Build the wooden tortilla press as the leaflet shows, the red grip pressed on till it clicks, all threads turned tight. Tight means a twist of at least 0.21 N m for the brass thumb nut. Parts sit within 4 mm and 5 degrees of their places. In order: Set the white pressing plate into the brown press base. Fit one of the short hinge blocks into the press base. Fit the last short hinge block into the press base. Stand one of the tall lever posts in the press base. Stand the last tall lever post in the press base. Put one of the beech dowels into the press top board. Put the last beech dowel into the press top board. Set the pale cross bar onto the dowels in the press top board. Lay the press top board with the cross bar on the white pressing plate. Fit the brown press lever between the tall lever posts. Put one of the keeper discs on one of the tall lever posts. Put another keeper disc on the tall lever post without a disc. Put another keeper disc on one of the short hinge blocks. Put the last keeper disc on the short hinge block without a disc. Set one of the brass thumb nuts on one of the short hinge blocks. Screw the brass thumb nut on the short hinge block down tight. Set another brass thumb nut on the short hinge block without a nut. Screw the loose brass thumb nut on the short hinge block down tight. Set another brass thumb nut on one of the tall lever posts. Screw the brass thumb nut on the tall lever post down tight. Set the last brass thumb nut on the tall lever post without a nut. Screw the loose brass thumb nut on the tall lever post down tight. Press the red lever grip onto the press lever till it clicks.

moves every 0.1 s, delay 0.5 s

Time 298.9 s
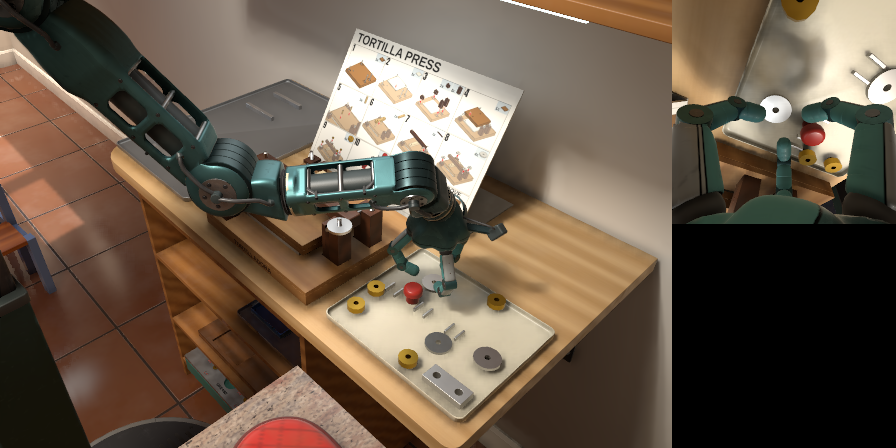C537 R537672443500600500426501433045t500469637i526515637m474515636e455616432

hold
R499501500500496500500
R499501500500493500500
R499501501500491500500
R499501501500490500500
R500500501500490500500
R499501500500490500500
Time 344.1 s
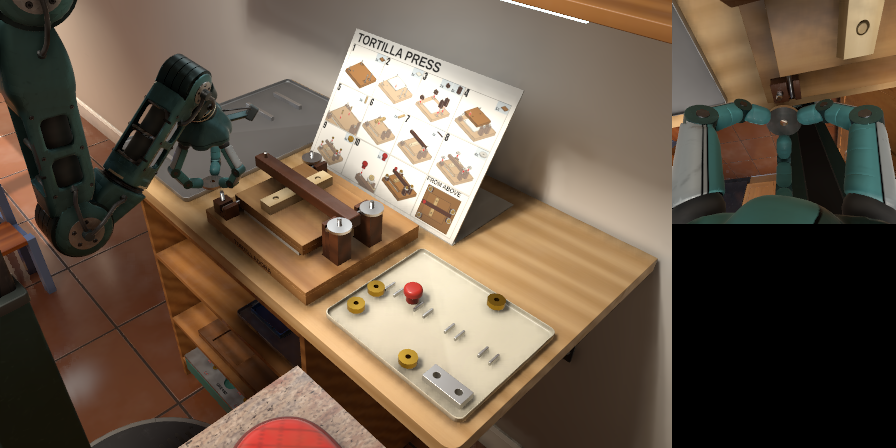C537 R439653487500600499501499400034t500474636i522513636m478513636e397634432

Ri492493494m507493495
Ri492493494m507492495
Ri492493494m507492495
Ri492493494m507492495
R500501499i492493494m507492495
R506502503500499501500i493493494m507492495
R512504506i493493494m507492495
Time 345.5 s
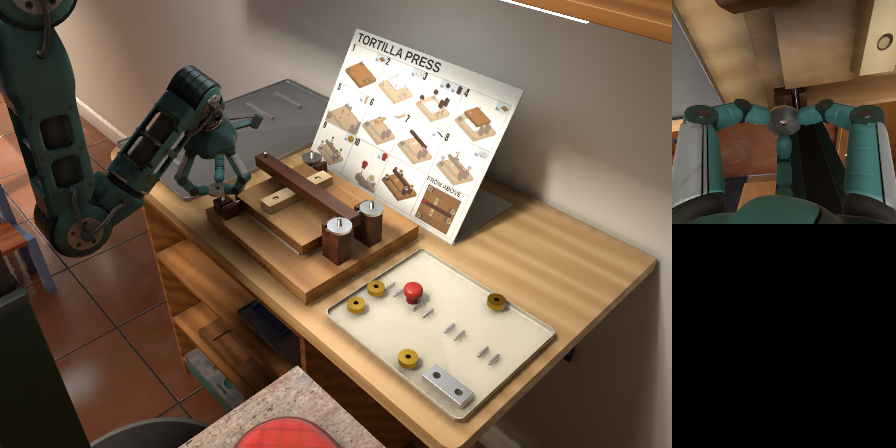C537 R442658490499600500503500400034t500474636i522513636m478513636e397634431

Ri493492495m507492495
Ri493492495m507492495
R499501498i493492495m507492495
R499502498i493492495m507492495
R499508498t500507496i493492495m507492495
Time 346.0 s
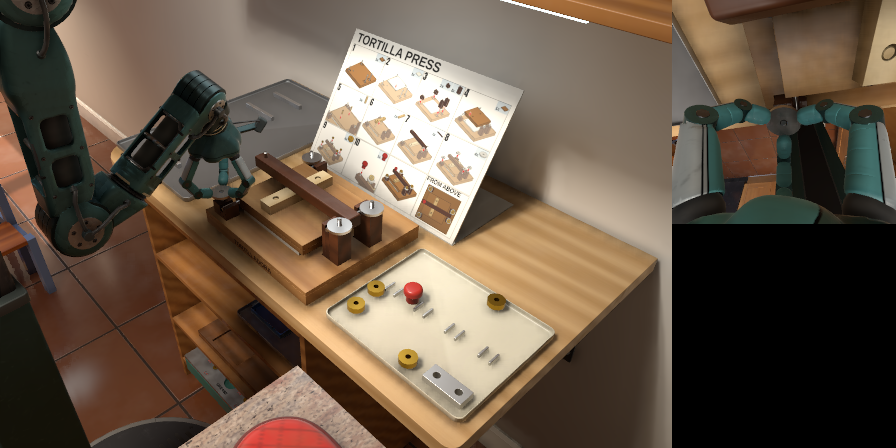C537 R443660491499600500503500400034t500474636i522513636m478513636e397634432

R499512499i493492495m507492495
R499510499i493492495m507492495
Ri493492495m507492495
Ri493492495m506492495
Rt500506497i493492495m506492495
Rt500505497i495494496m505494496
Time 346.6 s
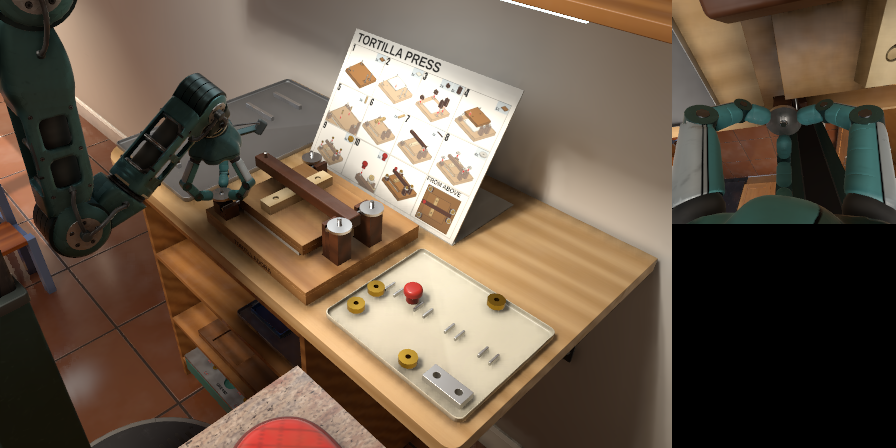C537 R443662490499600500503500400034t500474636i522513636m478513636e397634431

Rt500502499i498498499m502498499
Rt500499500i501500500m499500500
Rt500498500i501501500m499501500
Rt500497500i502501500m498501500
Rt500495500i504503500m496502500
hold
Rt500498500
hold
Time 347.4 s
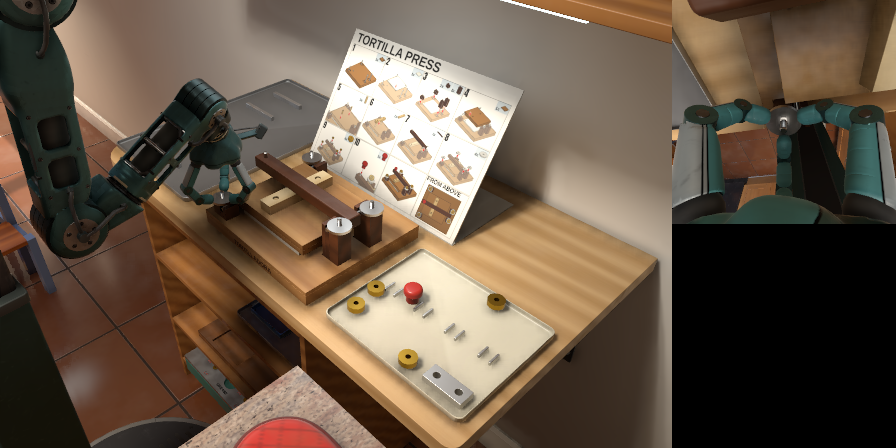C537 R443664491499600500503500400035t500474636i522513636m477513636e396633431

hold
R499500499
R499492499
R499484499
R499478498
R499476498
R499480498
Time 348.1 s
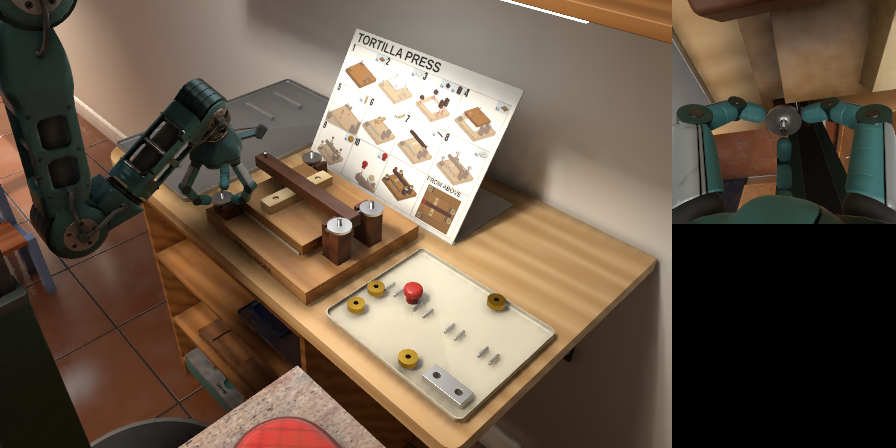C537 R443664491499600500503500400044t500469636i526515636m474515636e396633431

R499486499
R499493499
hold
hold
hold
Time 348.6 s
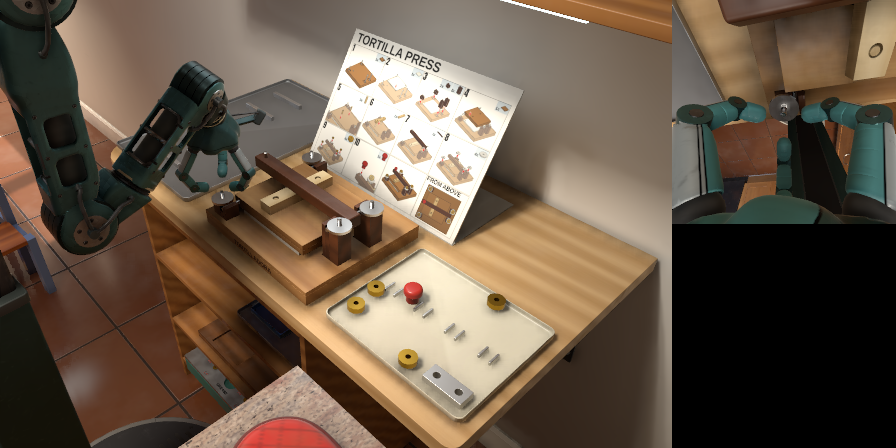C537 R443655490499600500503500400045t500469636i526515636m473515636e399634434

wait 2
Rt500494506i506503506m494503506
Rt500478515i520512515m480511515
Rt500460516i531518516m469518516
Rt500460510i536521510m464521510
Rt500468502
Ri517510499m483510499
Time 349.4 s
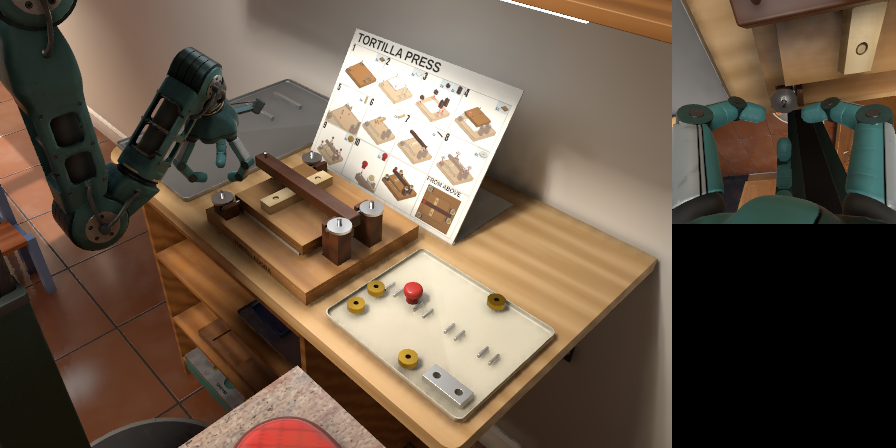C537 R443651490499600500503500400045t500469637i526515636m473515637e402634436

Rt500493498
Rm496502499
R501500499t500506499i498499499m502499499
R508495500503500499500t500511500i492495500m507496500
R517490500507499497500t500513500i490494500m510494500
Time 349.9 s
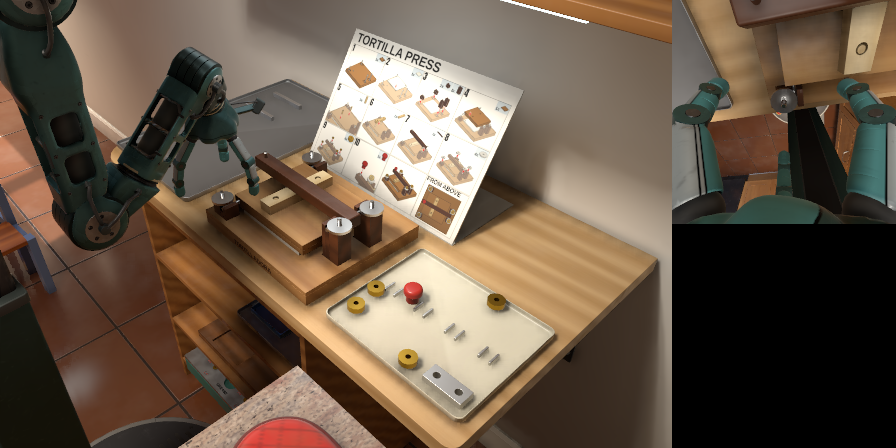C537 R443651490499600500503500400141t500419654i567539654m433539654e402634436

R526485499510499495500t500510500i490494500m510494500
R532482497511499494500t500506500i490494500m509495500
R537482495509500493500t500504500i490494500m509495500
R539485492505502492500t500504500i490494500m509495500
R541489490502503492500t500505500i490494500m509495500
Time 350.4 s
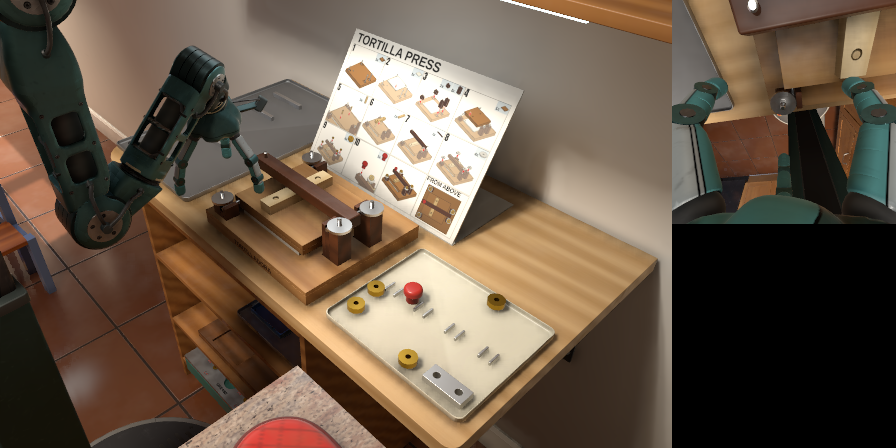C537 R446649491500600503503503400138t500424653i567539653m432539653e403634436

R541491488500504492500t500507500i490494500m509495500
R542491487499505492500t500508500i490494500m510494500
R541492486498505492500t500508500i490494500m510494500
R541491486498505492500t500508500i490494500m510494500
R540491485498505492500t500508500i489494500m510494500
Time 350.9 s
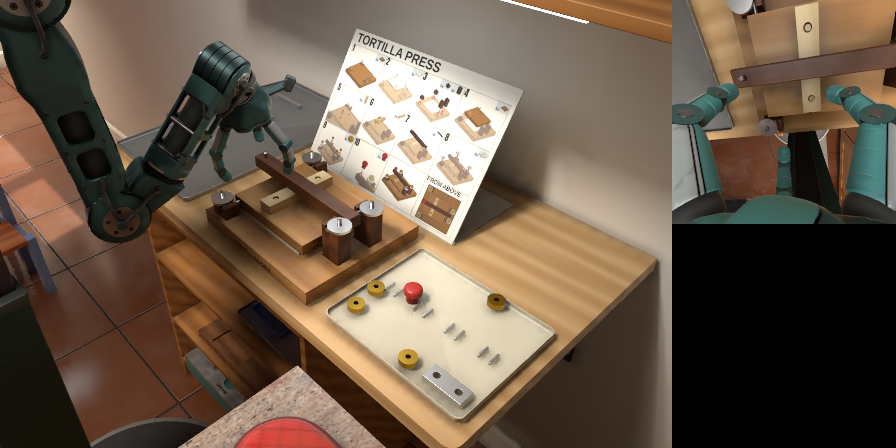C537 R464641489511598517504516401108t500435653i552530653m447531653e411633440

R539489482498505492500t500508500i489494500m511494500
R538488480497505493500t500511500i489494500m511494500
R536487477497505493500t500512500i491495500m511494500
R535487476497505493500t500512500i495497500m505497500
R534486475497505493500t500512500i497498500m505497500
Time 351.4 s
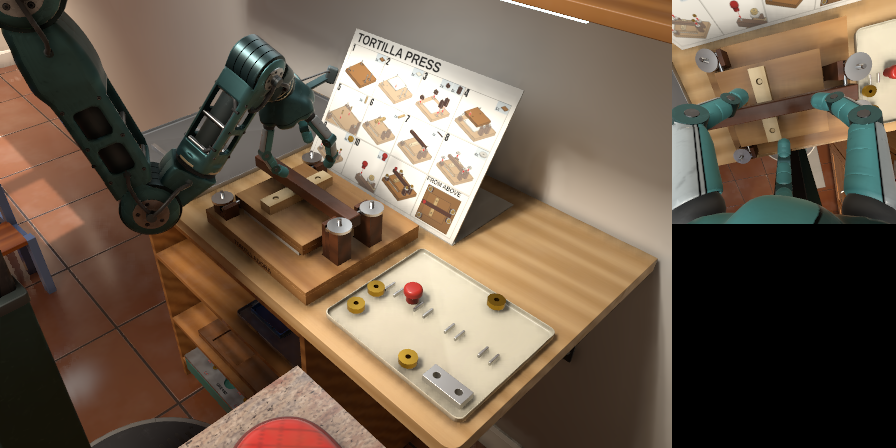C537 R486636483526596513498514401078t500447653i537521653m461523653e423631442

R533487474497505494500t500512500
R531491472497505495500t500503499i494497498m507496498
R527496471497505497500t500502500i499500500m502499500
R520506468497505500500t500503500
R513517467497505504500
